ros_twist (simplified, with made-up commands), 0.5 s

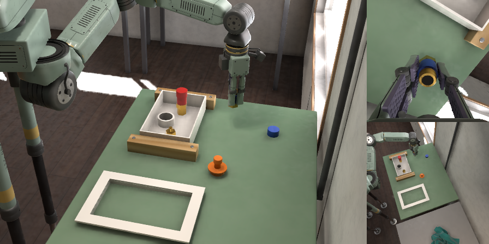R 732 131 104, 2 1 -100, -20 98 0, 29. Base. Camera 555 -1062 827, 2 82 -57, 100 -2 1

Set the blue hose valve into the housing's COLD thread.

twist: {linear: {x: -0.233, y: -0.096, z: -0.002}, angular: {x: 0.00, y: 0.00, z: 1.87}}
gripper: {position: 0.001}
cmd_vel: {linear: {x: 0.000, y: 0.000}, angular: {z: 0.000}}
